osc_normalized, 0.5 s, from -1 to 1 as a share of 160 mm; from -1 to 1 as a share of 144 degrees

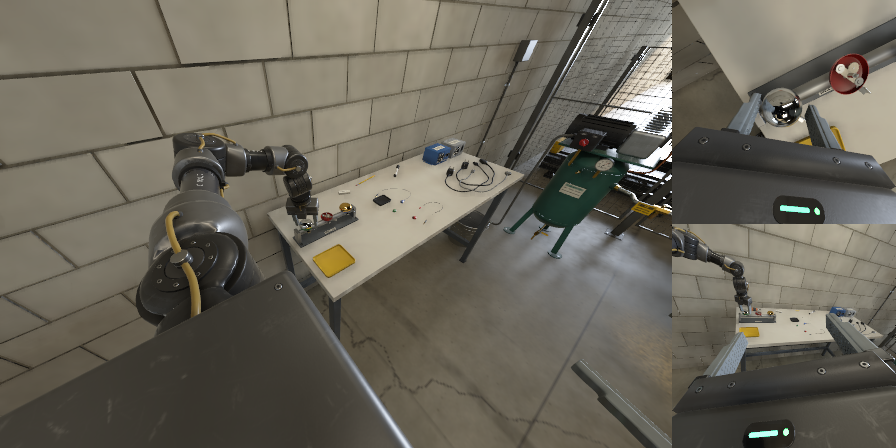R 415 -43 406, 31 95 -7, 88 -26 40, 110. L 394 680 85, 15 16 -98, 78 -62 2, 63. Camera 100 69 660, 44 61 -66, 81 -58 0

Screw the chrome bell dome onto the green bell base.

[0.000, 0.000, 0.000, 0.000, 0.000, 0.000, -1.00, -0.002, -0.006, -0.007, -0.077, 0.007, 0.387, -0.14]
